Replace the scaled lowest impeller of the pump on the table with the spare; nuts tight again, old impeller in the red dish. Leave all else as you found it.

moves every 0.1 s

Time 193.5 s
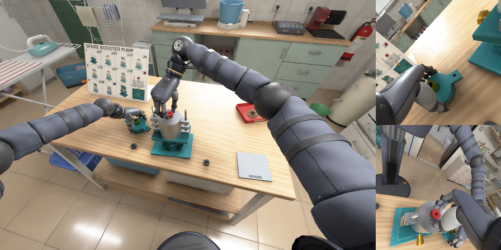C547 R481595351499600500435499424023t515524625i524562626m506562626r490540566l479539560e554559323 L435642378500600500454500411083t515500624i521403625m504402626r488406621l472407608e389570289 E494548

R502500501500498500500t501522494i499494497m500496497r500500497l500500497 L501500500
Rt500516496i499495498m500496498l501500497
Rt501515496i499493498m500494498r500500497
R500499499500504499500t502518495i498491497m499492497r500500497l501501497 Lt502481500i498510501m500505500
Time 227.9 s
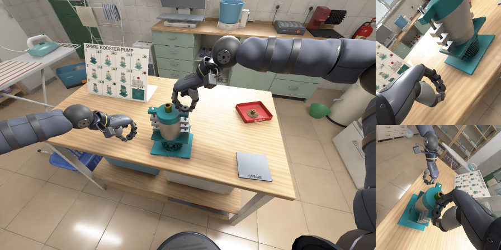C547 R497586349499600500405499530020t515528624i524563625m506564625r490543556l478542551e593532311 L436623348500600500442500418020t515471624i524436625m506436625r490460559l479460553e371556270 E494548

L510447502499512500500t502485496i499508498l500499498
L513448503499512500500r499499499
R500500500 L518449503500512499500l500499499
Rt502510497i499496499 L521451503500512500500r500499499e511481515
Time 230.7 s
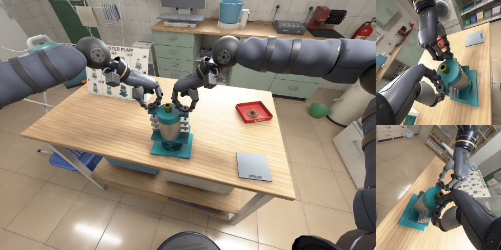C547 R497586349499600500405499530020t515528625i524563625m507564626r490543556l478542551e593532311 L466587353501600499412500453020t515471624i524436626m506436625r490457556l478458551e387544289 E494548

R500501500t501515496i499494498m500492497 Lt501482495i498510497m500508497
Rt501515495 L500501499m500509496
R500502499t502515496 Lt502480493i498511496m500510496
R500502499500502499500 L500502500500503500500
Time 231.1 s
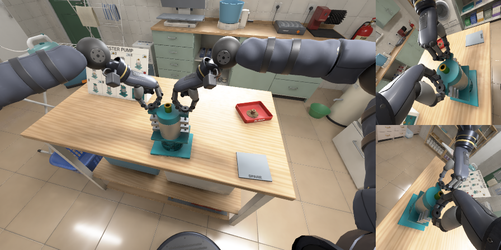C547 R497587349499600500405499530020t514529624i524563625m507564626r490543556l478542551e593533311 L466587353501600500412500453019t515471624i524436625m506437625r490457556l478458551e387544289 E494548

R500501500500515499500t502516495i498493498m499491496e498480495 L500502500500516500500t502483495i499510497m500508497
R500501500500529500500t502518495i498492498m499490496 L500502499500529501500t501484495i499509497m500507497
R500501499500535500500t503521493i498491497m499489495 L500502499500535500500t501482495i499510497m500508497
R500501499500537500500t503522493m499488495 L500502499500538500500t501480494i498511497m500510496
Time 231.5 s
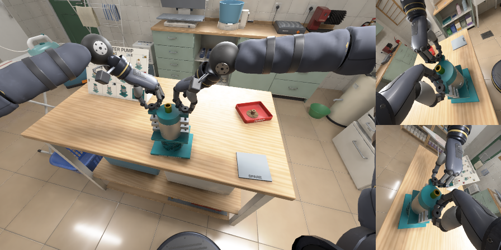C547 R497587349500600500421500561019t514529624i523563625m507564625r490543556l478542551e591523309 L466587353500600500401500487019t515471624i524437625m506436625r490457556l478458551e391548294 E494548

R500501499500538500500t503521493e487495504 L500502499500538500500t502479493
R500501499500540500500e485509511 L500502499500540500500i498512496
R501501500499546500500 L500502499500546501500
R500501499499552500500 L500502499500552501500
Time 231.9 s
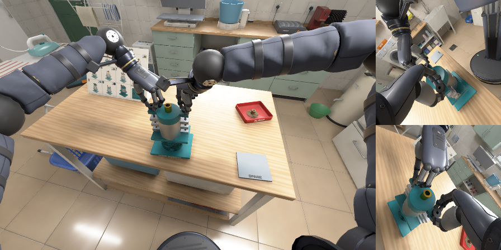C547 R497587349499600500470500596019t515530624i523563625m506564625r490543556l478542551e583521311 L466587353501600501412500547019t515471624i524437625m506437625r490457556l478458551e405550302 E494548

R500501499500553499500 L499502499499553501500e555493522
R500501499500549499500t502517495i499492498m500490497 L499502499499549501500t502483495i498509498m500508497e550484515
R500500499500531499500t501506498i500497499m500496499 L500502499500531501500t501493498i499503499m500503499
R500500499499509500500t500499500i500501500m500501500 L500501499500509501500t500501500i500499500m500499500
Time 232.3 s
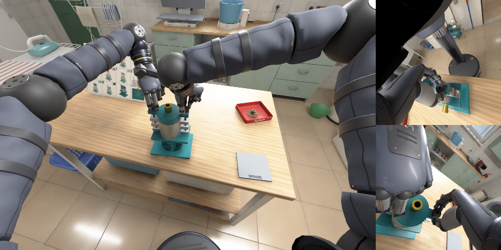C547 R497587349500600501535499594020t516529624i524564625m506564625r490543556l478542551e566518315 L466587353501600500458500591020t515472624i523437625m507437625r490457556l478458551e424546309 E494548

R500501499499481500500t500498500i500502500m500502500e517501497 L499502500500482501500t500501500i500498500m500498500e482500495
R500501499499458500500t500497500i499503500m500503500 L499502500500459501500t500502500i500496500m500496500
R500500499500447500500t500497500i500504500m500504500e548511492 L499500499500447500500t500503500i500496500m500496500e445502480
R499499499500445500500t499496500i500505500m500505500r500500503l500499501 L499499500500445499500t500504500i500495500m500495500r500500503l500500502
